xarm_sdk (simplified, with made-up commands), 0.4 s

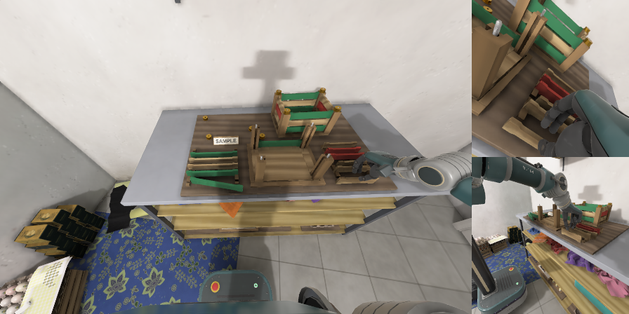R 425 -472 876, 5 0 -100, 100 -1 5, 15, tips 15 32 125, 24 62 125, 6 62 125, -10 41 66, -22 40 59. Base. Camera 128 -31 1358, 63 0 -77, -2 -100 -2
arm.set_servo_cartesian([425.0, -471.6, 875.6, 176.9, 0.0, 89.5])
arm.set_gripper_position(133)
arm.move_thumb(15.4, 31.8, 124.5)
arm.move_index(24.3, 61.5, 125.2)
arm.move_middle(6.4, 62.1, 125.4)
arm.move_ring(-9.8, 40.6, 66.2)
arm.move_little(-21.7, 39.5, 59.0)
base.move(0.0, 0.0, 0.0)

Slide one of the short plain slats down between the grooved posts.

arm.set_servo_cartesian([424.5, -469.8, 861.2, 177.0, 0.1, 89.5])
arm.set_gripper_position(128)
arm.move_index(24.3, 61.1, 125.2)
arm.move_middle(6.4, 62.2, 125.4)
arm.move_ring(-9.9, 40.6, 65.8)
arm.move_little(-21.5, 39.5, 58.6)
base.move(0.2, 0.0, 0.0)
